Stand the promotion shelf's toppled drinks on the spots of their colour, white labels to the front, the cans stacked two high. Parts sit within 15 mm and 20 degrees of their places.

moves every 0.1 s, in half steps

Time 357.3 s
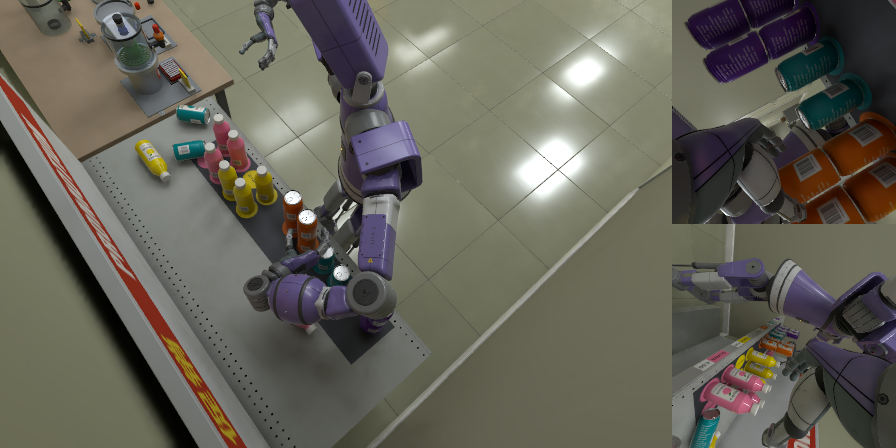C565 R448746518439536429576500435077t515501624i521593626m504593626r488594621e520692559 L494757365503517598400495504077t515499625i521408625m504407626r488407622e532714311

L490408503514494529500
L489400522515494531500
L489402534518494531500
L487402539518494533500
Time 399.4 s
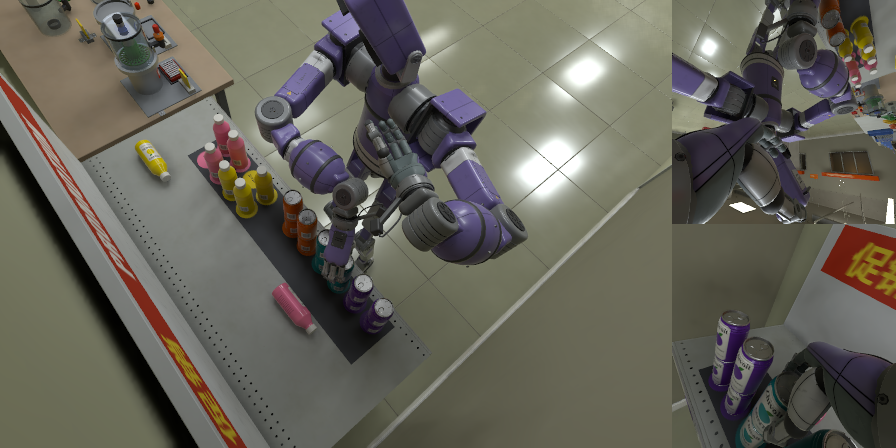C565 R520757343512599493462498408071t515503625i521589626m504589626r487589622e473711427 L526650373450466580468422446077t515499625i521408625m504407626r488407622e597691340

R497490502t500497500i500504500m500504500r500505500
R493478504
R488464507
R480452509e484462511
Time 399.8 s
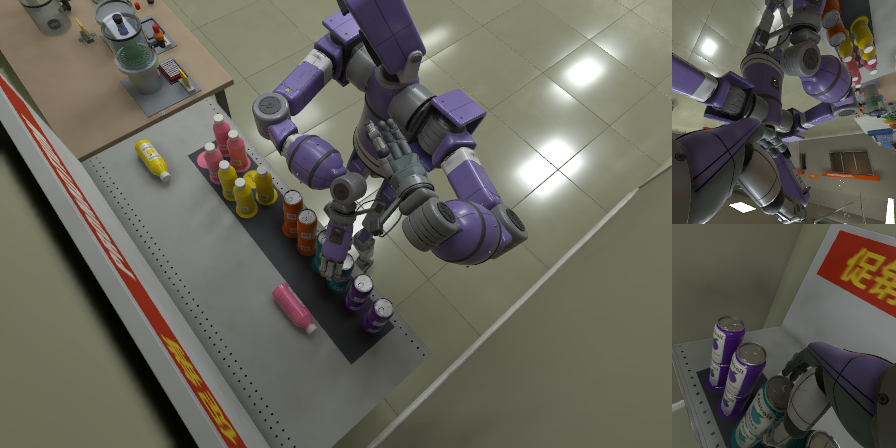C565 R518751344512599493461498408077t515501625i521593626m504593626r487593622e471709427 L526650373450466580468422446077t515499625i521408625m504407626r488407622e597691340

R463440512501504497500e475440521
R443442513503508496500e470446528
R423460513505512497500e466470533
R409484509507516496500
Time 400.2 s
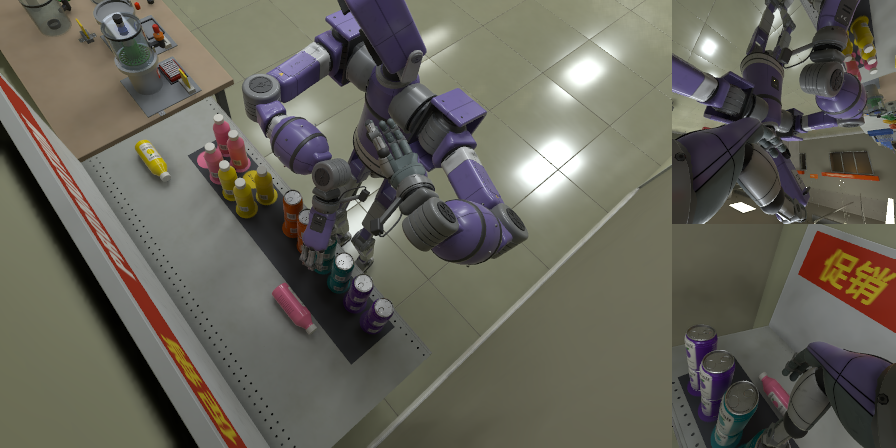C565 R504741347514599494455501411077t515500625i521593626m504593626r487593622e465699433 L526650374450466580468422446077t515499625i521408625m504407626r488407622e597691340

R405504507506518494500
R410520507507516496500
R417532507505514497500
R429534505505514497500
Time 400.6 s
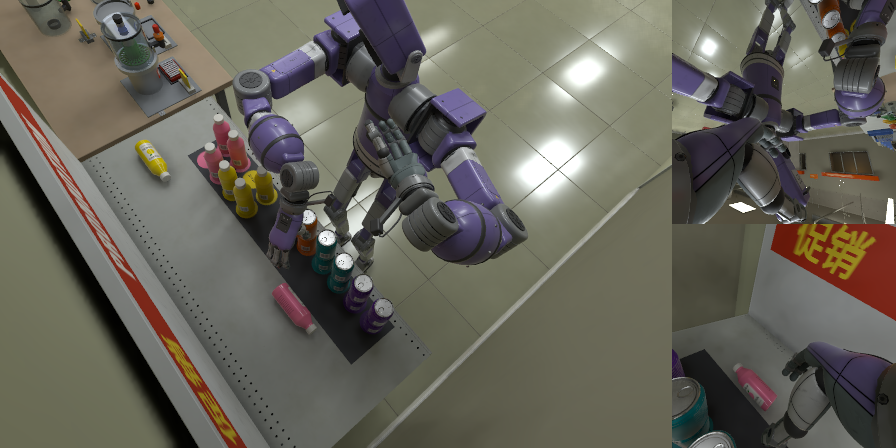C565 R485746349517598496445506417077t515500625i521593626m504593626r487593622e459702440 L526650374450466580468422446077t515499625i521408625m504407626r488407622e597691340

R445532503503512498500
R454532503503510498500
R464528502502506499500
R473522501502504499500
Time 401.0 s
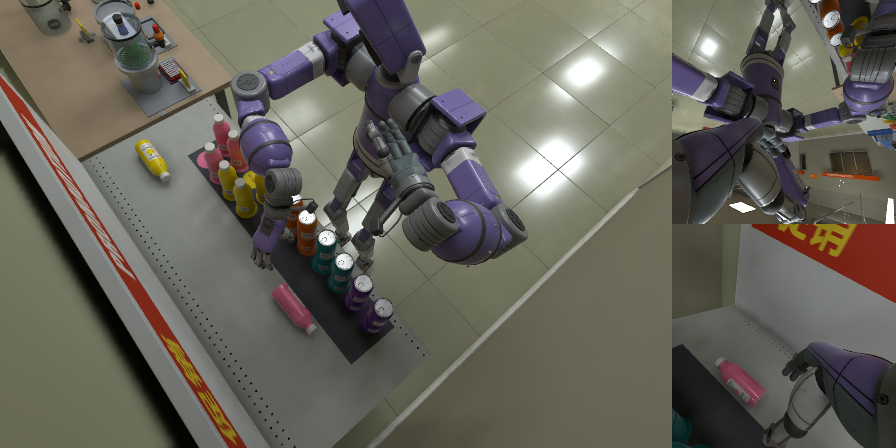C565 R476752350518598497440509421077t515500625i521593626m504593626r487593622e456706442 L526650374450466580468422446077t515499625i521408625m504407626r488407622e597691340

hold
R498502501
hold
hold
B501500502
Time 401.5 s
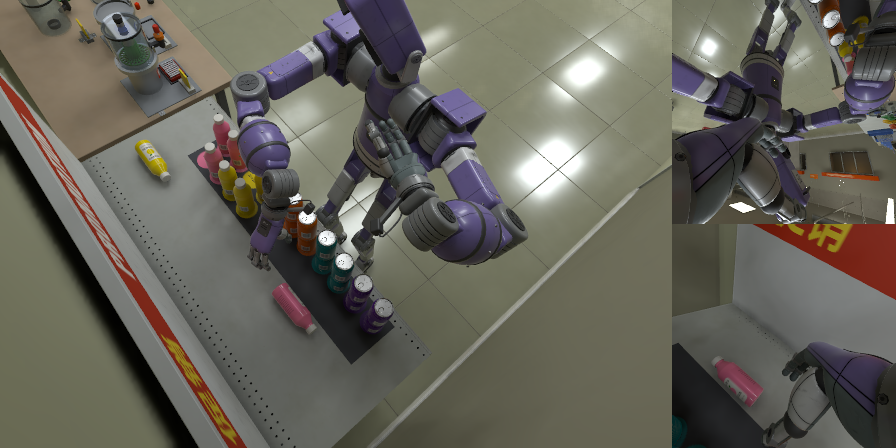C565 R475753350518598498439509421077t515500625i521593626m504593626r487593622e456707443 L526650374450466580468422446077t515499625i521408625m504407626r488407622e597691340

B505499511
B511497525
B517496541
B522495554
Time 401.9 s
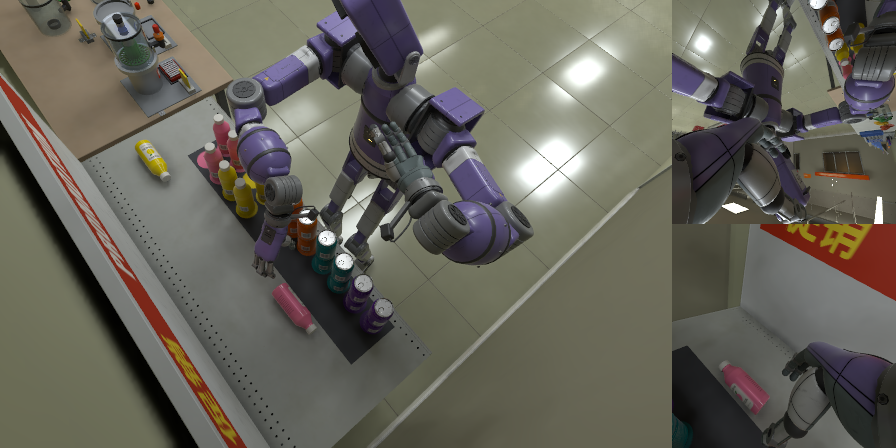C565 R479753343518598499445509417077t515500625i521593626m504593626r487593622e453707434 L528650370445466576472422444077t515499625i521408625m504407626r488407622e601691342

B526494564
B529494569
B529494569
B527495566
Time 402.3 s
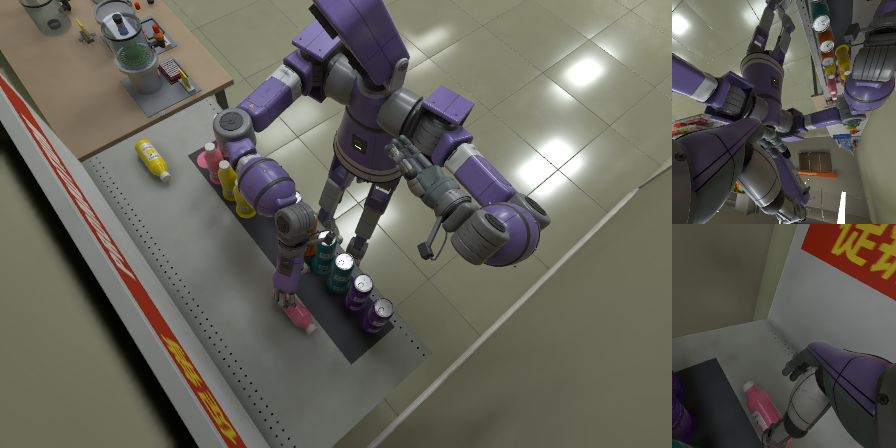C565 R492753324518598503463510408077t515500625i521593626m504593626r487593622e449707408 L535650361430466563484422439077t515499625i521408625m504407626r488407622e612691348

B523495557
B519496546
B514497535
B508498519
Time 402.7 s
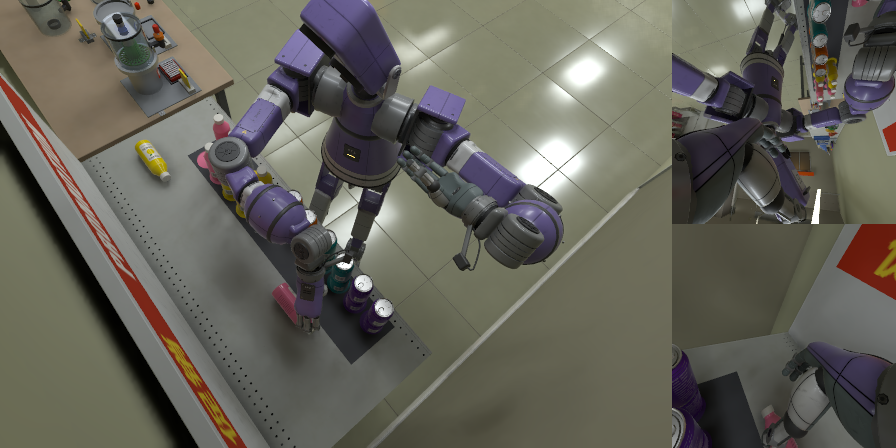C565 R504753312518598506477510403077t515500625i521593626m504593626r487593622e449707389 L541650354422466552493422438077t515499625i521408625m504407626r488407622e620691354

hold
hold
hold
hold
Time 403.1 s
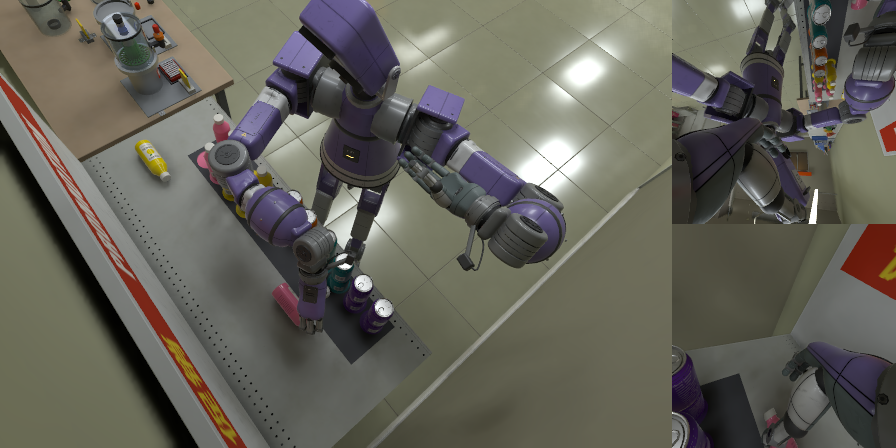C565 R505753312518598505478509403077t515500625i521593626m504593626r487593622e449707388 L541650355421466551493422438077t515499625i521408625m504407626r488407622e620691354

hold
R491506500503506501500t500501500i500499500m500499500
R482512505507514501500t500504500
R473520508511520499500t500501500
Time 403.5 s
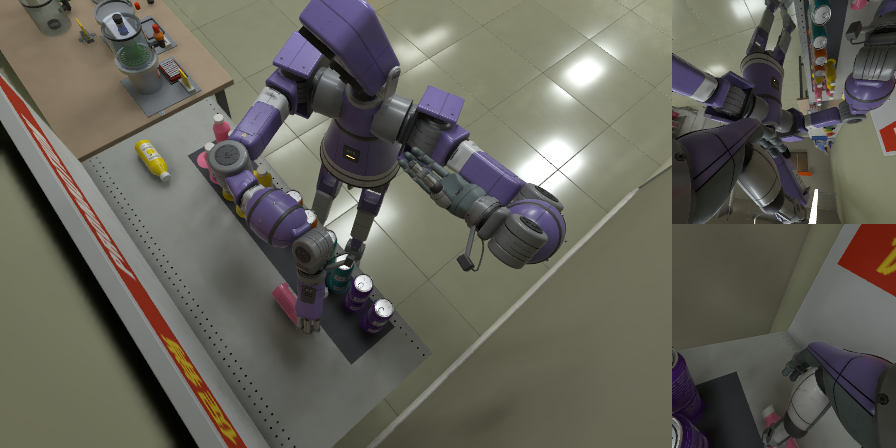C565 R504754312518598506475511404076t515501625i521592626m504592626r487593622e449707388 L541650354421466551493422438077t515499625i521408625m504407626r488407622e620691354

R465528511512524500500t500504500i500498500m500499499
R458534512514530501500t500499500i500500499m500500499
R454536512516532500500i500501500
R455536514516532500500i500501500m500501500
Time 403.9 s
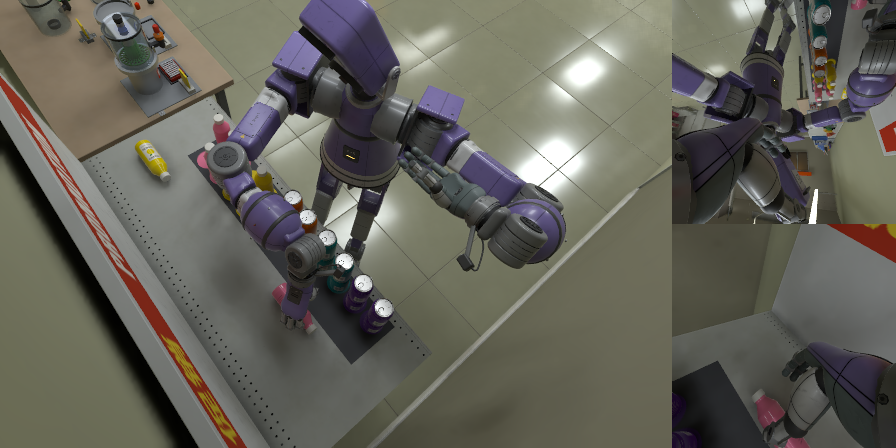C565 R495761315521597513454522414074t515503625i521592625m504592625r487593622e448710389 L541650354421466551493422438077t515499625i521408625m504407626r488407622e620691354

R455538514516532500500
R458540514516530500500
R461540512514528501500
R468542513513524502500e503512501
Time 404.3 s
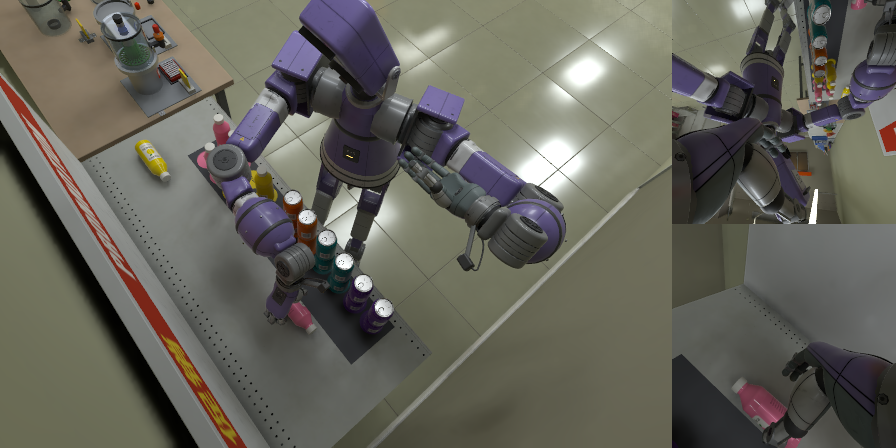C565 R485770318525595519435531430075t515502625i521592625m504592625r487593622e447714390 L541650354421466551493422438077t515499625i521408625m504407626r488407622e620691354

R479542512510520501500e503512501
R489540509507514501500e503516501
R496538509504508500500e503518501
R499520503
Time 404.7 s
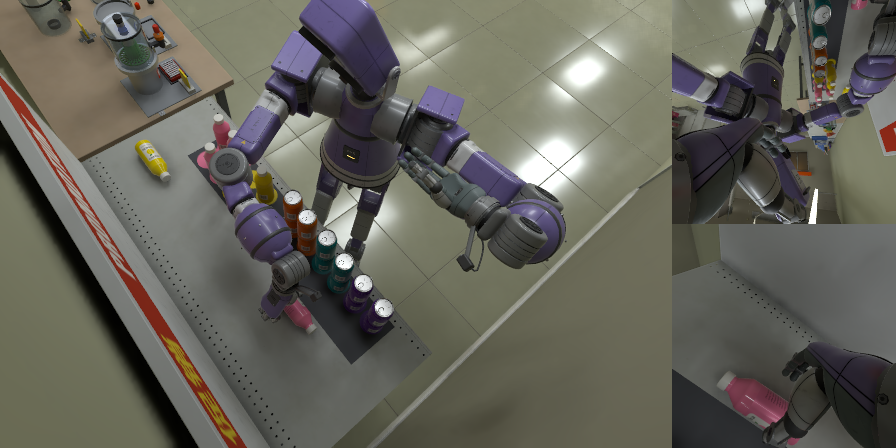C565 R482779321527594522428535440075t515502625i521592625m504592625r487593622e447717390 L541650354421466551493422438077t515499625i521408625m504407626r488407622e620691354

R500504500
hold
hold
R501512502
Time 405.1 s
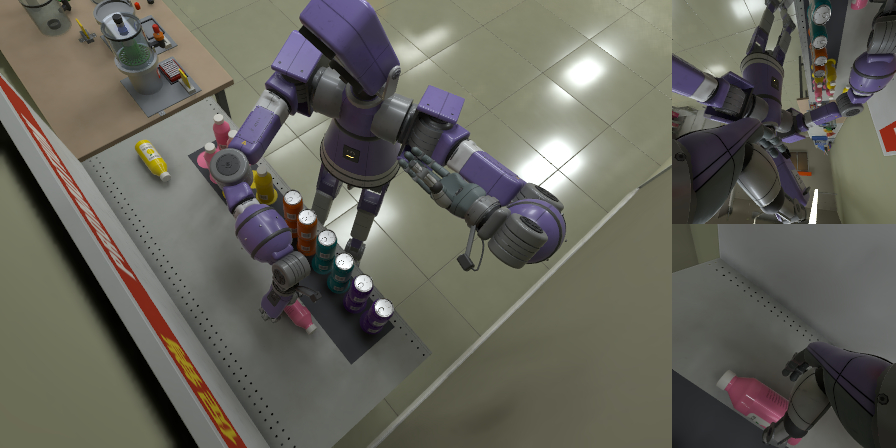C565 R482779321527594522428535440075t515502625i521592625m504592625r487593622e448717390 L541650354421466551493422438077t515499625i521408625m504407626r488407622e620691354

R505526504498500501500
R509536509
R509540509t500502500i500497500m500497500r500497500
R508540507t500508500i500492500m500491500r500492500
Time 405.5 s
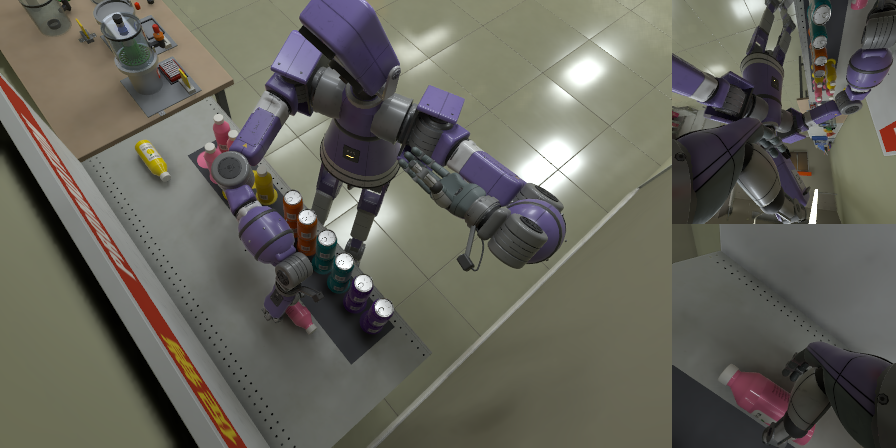C565 R484786322526594521428534440074t515502625i521591625m504592625r487592622e448721390 L541650354421466551493422438077t515499625i521408625m504407626r488407622e620691354

R507538508501500502500t500511500i500488500m500488500r500488500
R505528504t500511500i500488500m500488500r500488500
R505520504t500510500i500488500m500488500r500488500
R504512503t500510500i500499500m500489500r500489500
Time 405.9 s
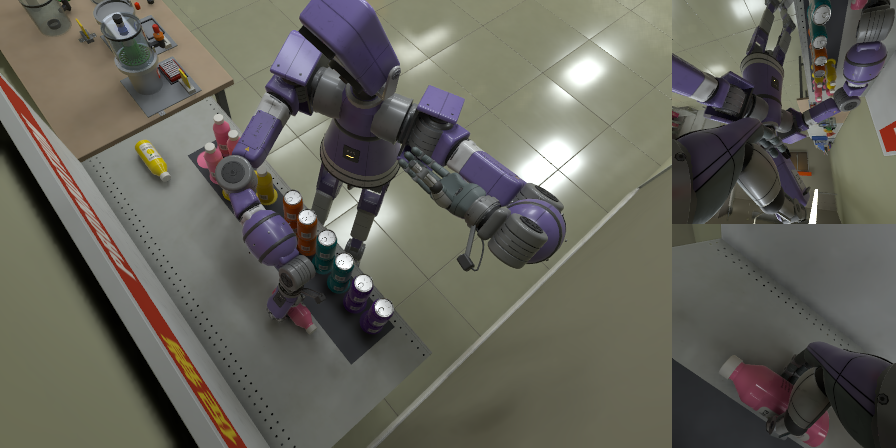C565 R485792323525594522427533440051t515512625i521578626m504578625r487578622e449725390 L541650354421466551493422438077t515499625i521408625m504407626r488407622e620691354

Rt501509499i500497499m500500499r500499500
R504508503t501522497i500492499m500500499r501498500
Rt502531493i500486497m500497498r501497499
Rt501529494m501494499
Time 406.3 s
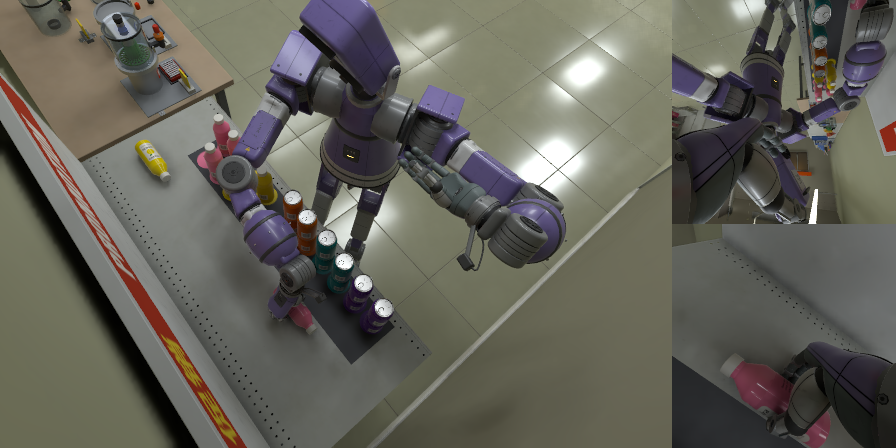C565 R485793324526594522428533440049t516514624i521577625m504578625r488577622e450725391 L541650354421466551493422438077t515499625i521408625m504407626r488407622e620691354

Rt501530493i499482497m501491499
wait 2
Ri500483497
R500504500
R498494501
R497482499
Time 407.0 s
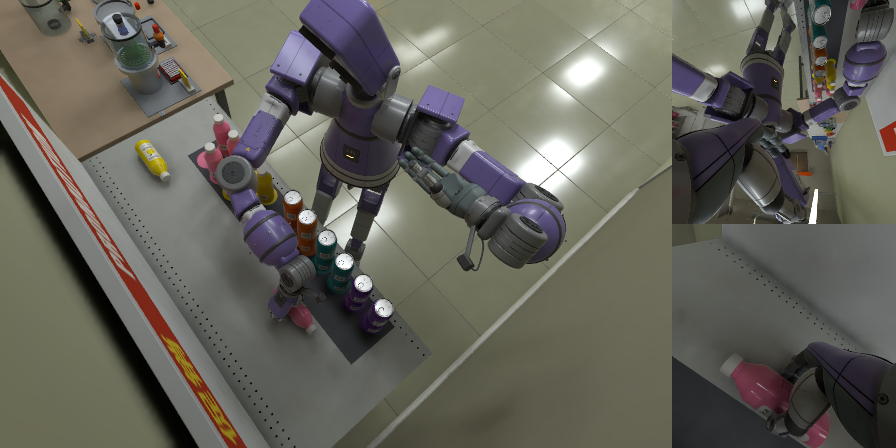C565 R485793324526594522428534440047t516514624i521577625m504577625r488577622e449725391 L541650354421466551493422438077t515499625i521408625m504407626r488407622e620691354

R495460496
R494444494e489466497
R495440496e491464496
R495448496e493472499
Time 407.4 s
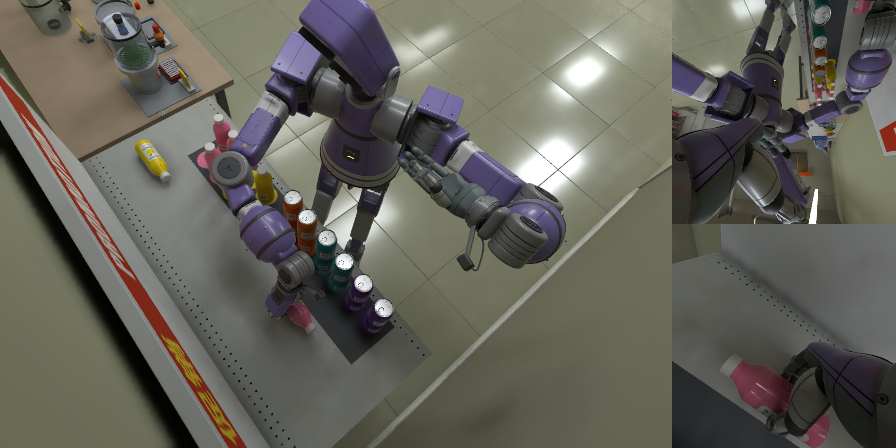C565 R484783323526594522427533440047t516515624i521577625m504577625r488577622e448719390 L541650354421466551493422438077t515499625i521408625m504407626r488407622e620691354

R496466497e496482500
Re498494501
R500498500500500500500
hold
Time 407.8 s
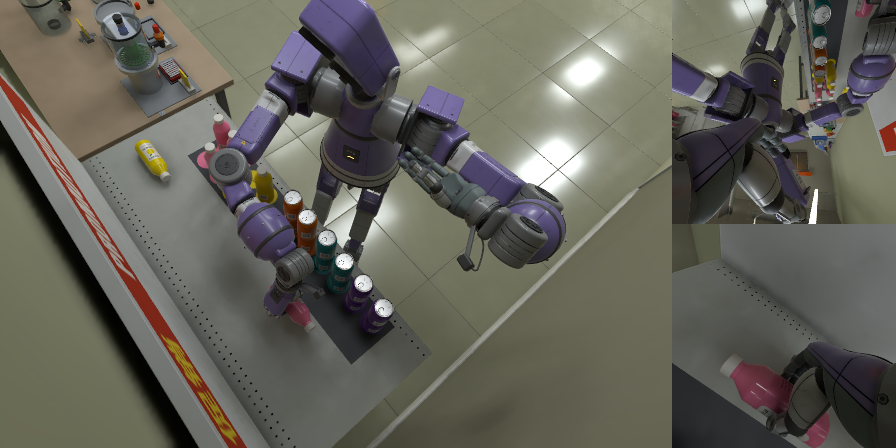C565 R484779323526594521427533440047t516515624i521577625m504577625r488577622e447717390 L541650354421466551493422438077t515499625i521408625m504407626r488407622e620691354

B500500499
B499496492
R500500500 B497490480
B496483467
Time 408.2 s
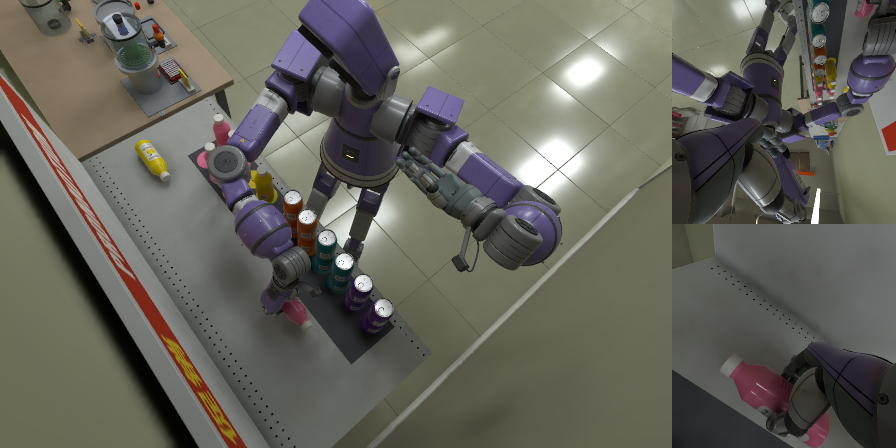C565 R480779325526594521426533442047t516515624i521577625m504577625r488577622e444717394 L538650355423465553492422438077t515499625i521408625m504407626r488407622e616691353

B494477455
B493472444
B492469437
B491468435
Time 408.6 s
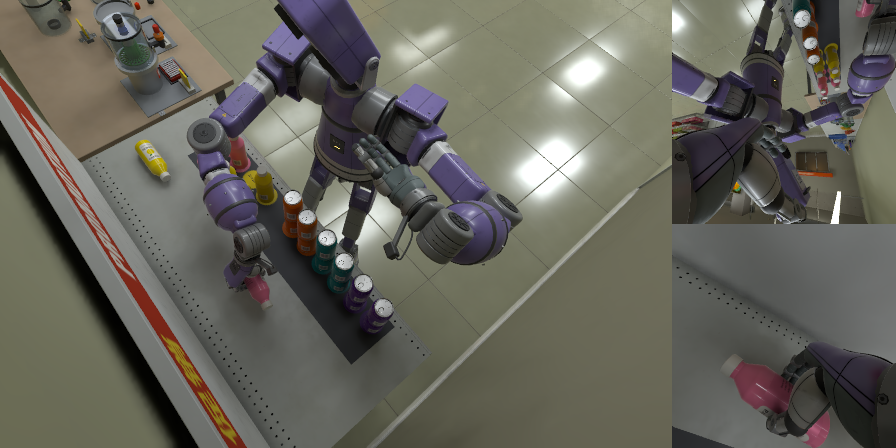C565 R453779343529594516417533455047t516515624i521577625m504577625r488577622e429717416 L515650363433466565482422440077t515499625i521408625m504407626r488407622e592691348

B491468434
B491469437
B492472442
B494477452
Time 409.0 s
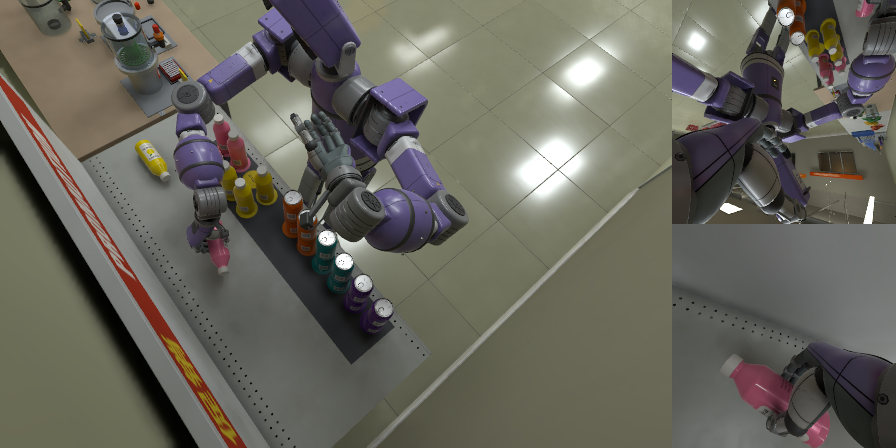C565 R425779369532594510410533471047t516515624i521577625m504577625r488577622e417717446 L490650378446466577471422445077t515499625i521408625m504407626r488407622e564691348

B496482463
B498489478
hold
hold
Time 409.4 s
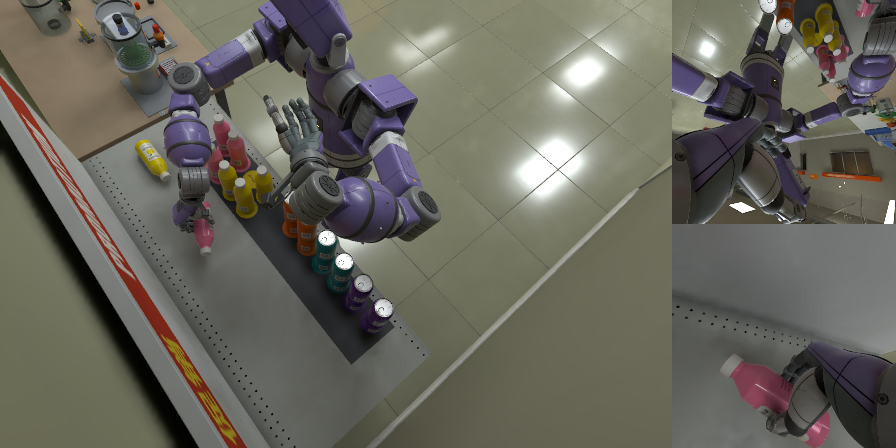C565 R416779382533594508408533478047t516515624i521577625m504577625r488577622e413717458 L481650385452466581466422447077t515499625i521408625m504407626r488407622e552691349

hold
hold
hold
hold
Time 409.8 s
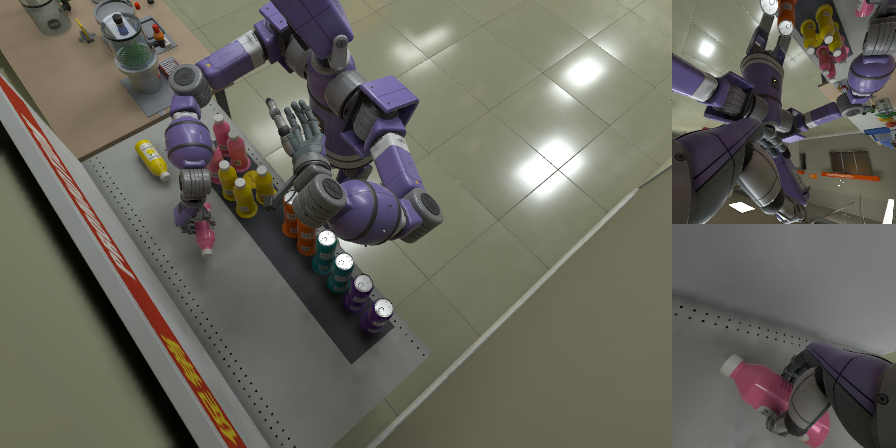C565 R416779381532594508408533478047t516515624i521577625m504577625r488577622e413717457 L482650384452466581467422447077t515499625i521408625m504407626r488407622e552691349

hold
hold
hold
hold
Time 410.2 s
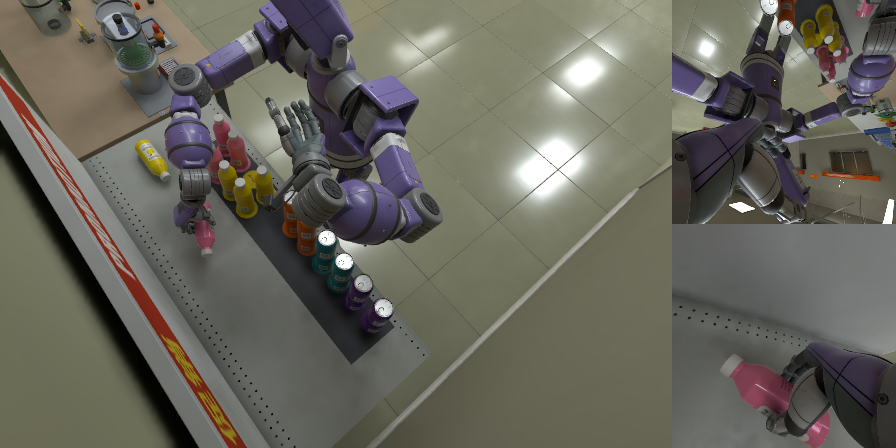C565 R416779381532594508408533478047t516515624i521577625m504577625r488577622e413717457 L482650384452466581467422447077t515499625i521408625m504407626r488407622e552691349

R492486514496500497500
R482474529492498493500
R468468550484498488500
R461470565480496484500
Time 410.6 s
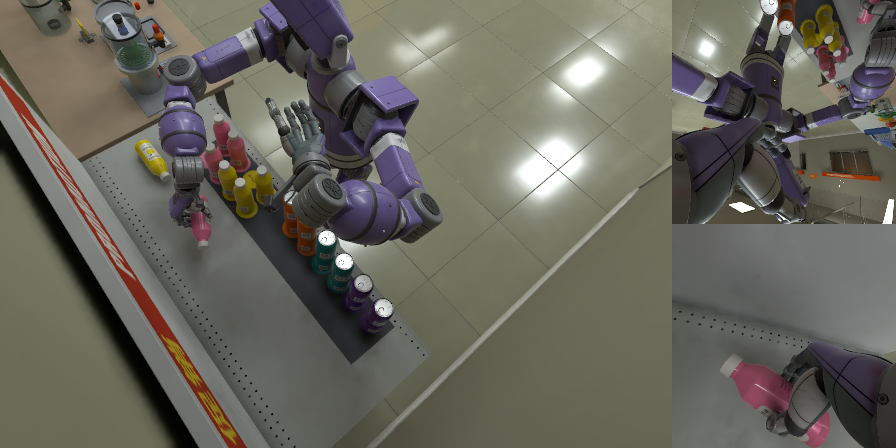C565 R413774386537593502410536475047t516515624i521577625m504577625r488577622e407716467 L482650384452465581467422447077t515499625i521408625m504407626r488407622e552691349

R462472572477494479500
R465476572474492478500e470506622
R466480571471492477500e479508622
R473484563473492476500e492512610
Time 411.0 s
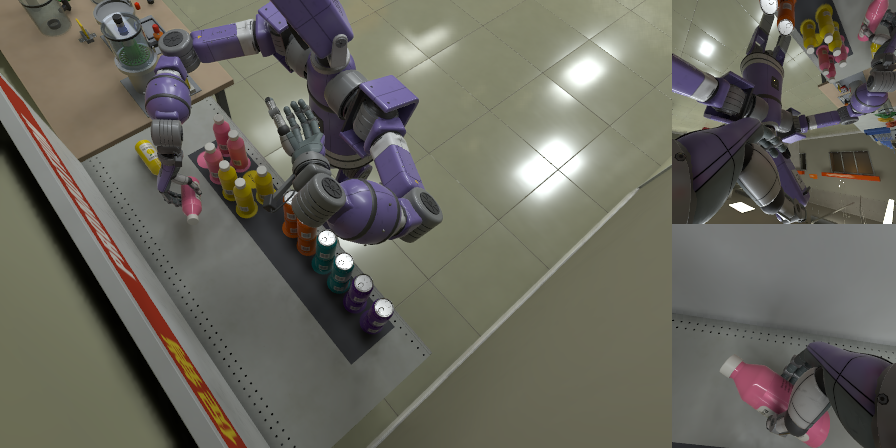C565 R406769401551585486418543462047t516515624i521577625m504577625r488577622e401718494 L482650384452466581467422447077t515499625i521408625m504407626r488407622e552691349

R477490561473490476500e501516600
R479486557471490477500
R484494557471490477500
R484492553471492477500
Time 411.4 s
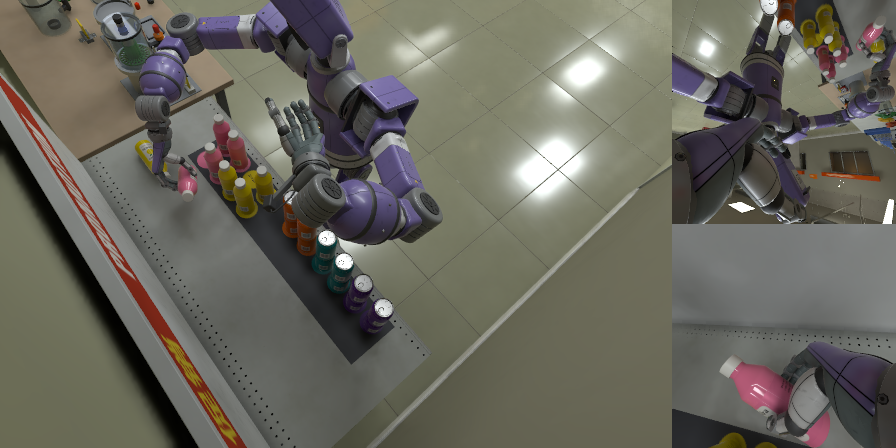C565 R402766414565571474429546447047t515515624i521577625m504577625r488577622e403722514 L482650384452466581467422447077t515499625i521408625m504407626r488407622e552691349

R487494551472492479500
R489496550472490479500
R494498547472490479500
R494500547470492480500
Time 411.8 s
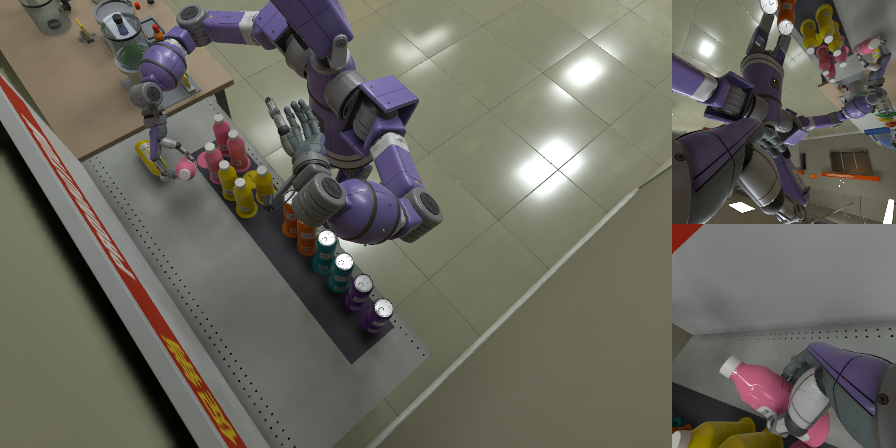C565 R401765424577553465440543432047t515515624i521577625m504577625r488577622e407725527 L482650384452466581467422447077t515499625i521408625m504407626r488407622e552691349

R496500541472492483500
R497502540472492483500
R501502538473494485500m500491497r500496499
R503504537474496487500
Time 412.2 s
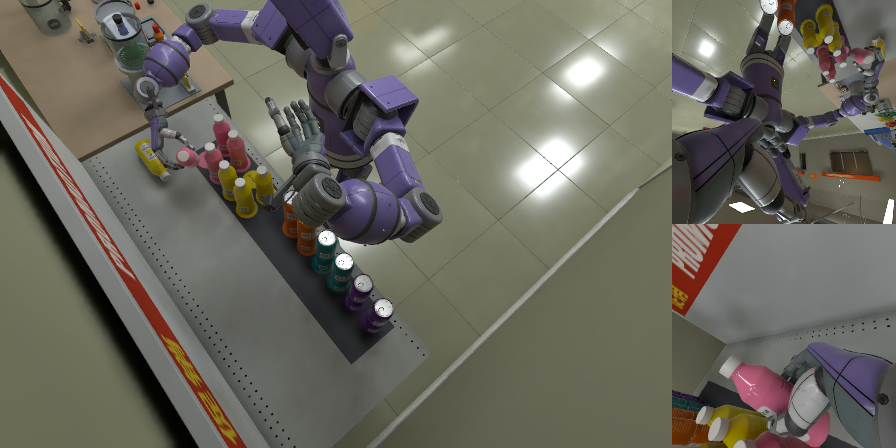C565 R400765433584535460448534421047t515515624i521577625m504577625r488577622e412729534 L482650384452466581467422447077t515499625i521408625m504407626r488407622e552691349

R503504535476494486500
R503504535476496486500
R504506532475498489500
R505508534476498490500
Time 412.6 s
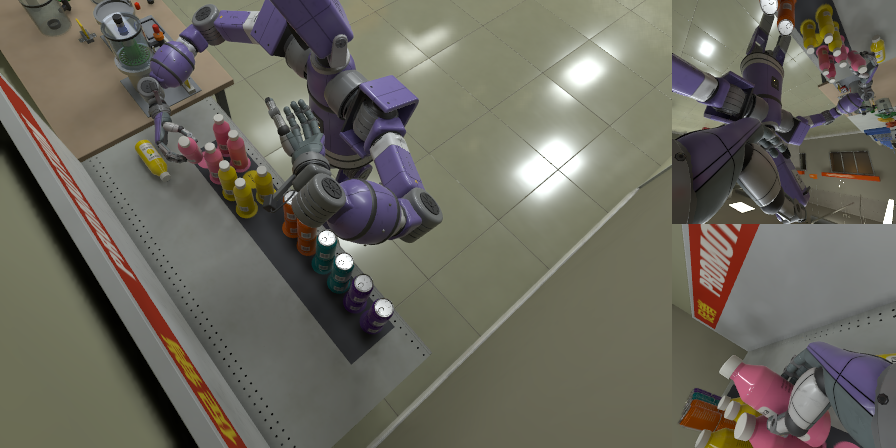C565 R401766441588520457453523415047t515515624i521577625m504577625r487577621e416733538 L482650384452466581467422447077t515499625i521408625m504407626r488407622e552691349

R506510531479498491500e521532509
R508512530480500493500e525536509
R508514527480500493500e525536509
R507514528481502495500e524534507
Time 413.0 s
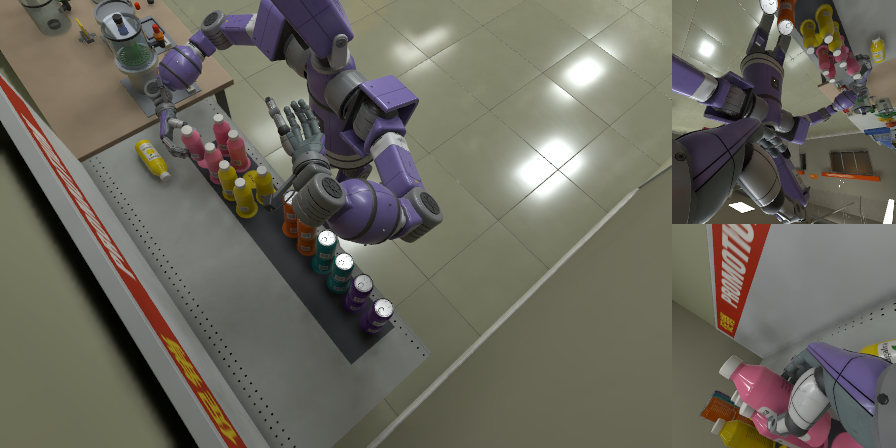C565 R403768448589508455454511412047t515514624i521577625m504577625r487577621e421740540 L482650384452466581467422447077t515499625i521408625m504407626r488407622e552691349

R508518527484504495500e527536508
R507518526485504497500e531534506
R510526522487504498500e530536500
R508528518488506500500e529536498
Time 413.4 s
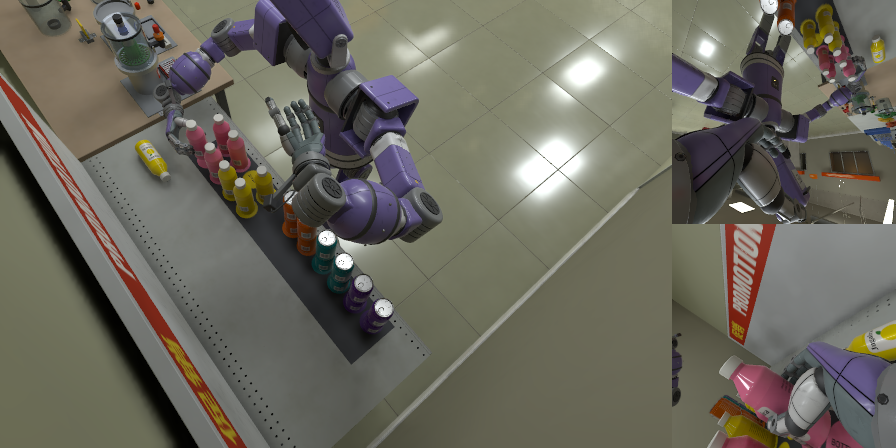C565 R404771453588501452452502413047t514514624i521577625m504577625r487577621e427748541 L482650384452466581467422447077t515499625i521408625m504407626r488407622e552691349

R505530513491504500500e526536493
R503532510496504500500e521534488
R502526503e516526487
R503524501t503530493m500491498e509522483
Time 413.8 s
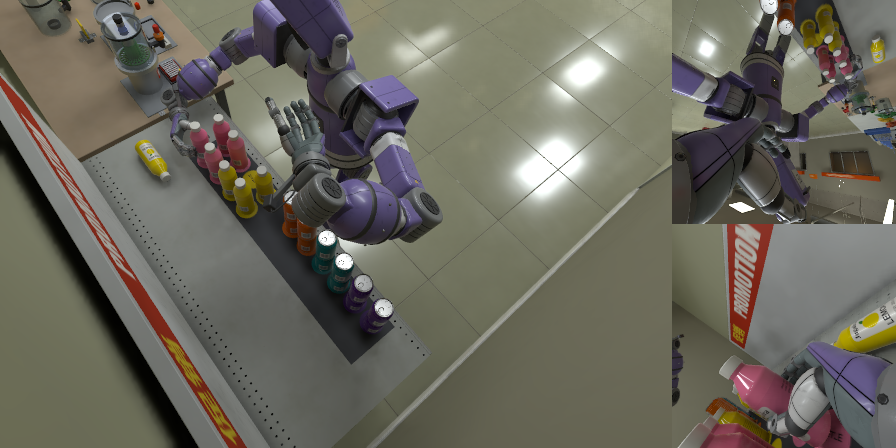C565 R405778455586499448448497414047t514514624i521577625m504577625r487577621e432755539 L482650384452466581467422447077t515499625i521408625m504407626r488407622e552691349

R502522499e507518484
R499518498e506516485
R500514500e505514488
R500510500e504512491
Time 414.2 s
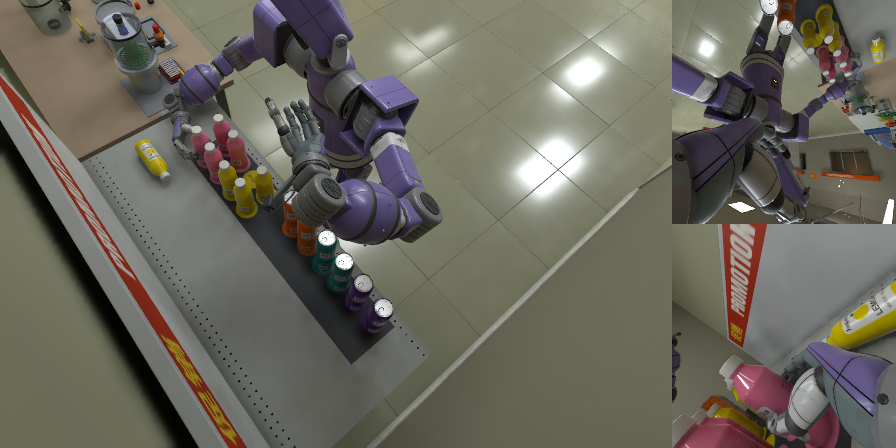C565 R405783455586499449449498414047t515514624i521577625m504577625r487577621e434759536 L482650384452466581467422447077t515499625i521408625m504407626r488407622e552691349

R500504500
hold
hold
hold
R500500500
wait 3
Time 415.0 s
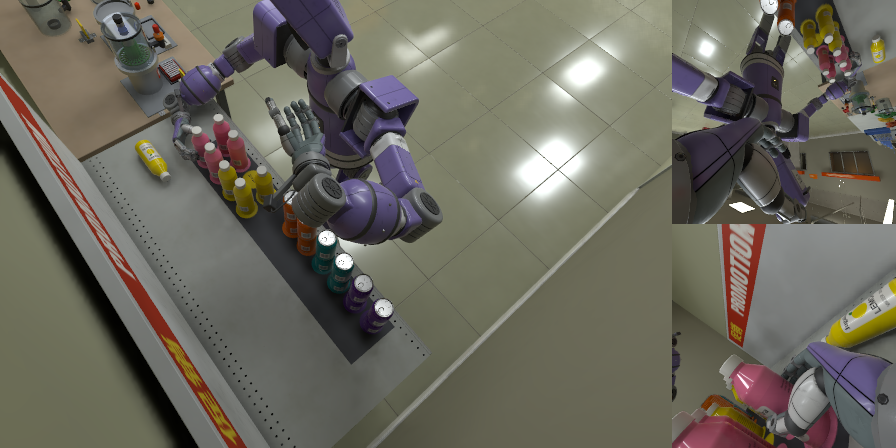C565 R405784455586499449449498414047t516514624i521577625m504577625r487577621e434760536 L482650384452466581467422447077t515499625i521408625m504407626r488407622e552691349

R499500498500498500500t502526495i499485497m500493498r500497500
R499502498t501511499i500494499m500497499r500499500e501508490
R499502498500498500500t500499500i500501500m500501500r500501500
R500502500
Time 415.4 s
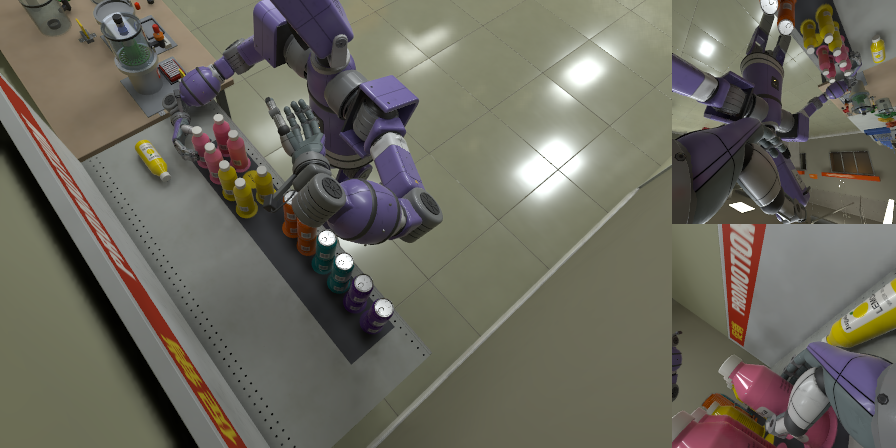C565 R405784455586499450450497414051t516512625i521578625m504578625r487577621e434761535 L482650384452466581467422447077t515499625i521408625m504407626r488407622e552691349

Rt499499500i500502500m500502500r500502500
R498498501m500502500r500502500
R497490502t499498500i500504500m500504500r500504500
R493478504500502500500t500493499i500509500m500509500r500509500e505500509
R486460508t500489499i500513500m500513500r500514500e504496511
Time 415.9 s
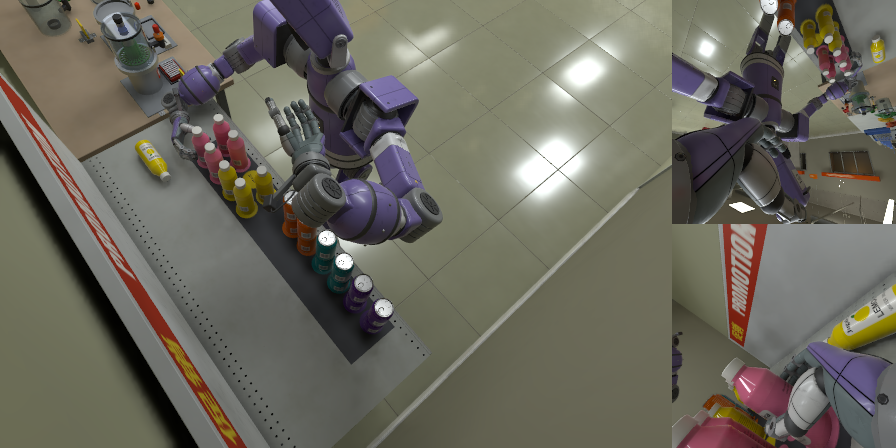C565 R404781455586499449449497414059t515509624i521583626m504583625r487582621e435760535 L482650384452466581467422447077t515499625i521408625m504407626r488407622e552691349

R477442508502500499500t500491500m500510500r500511500
R463426491508494498500t500496500
R453424469515488498500
R455430445517484509500
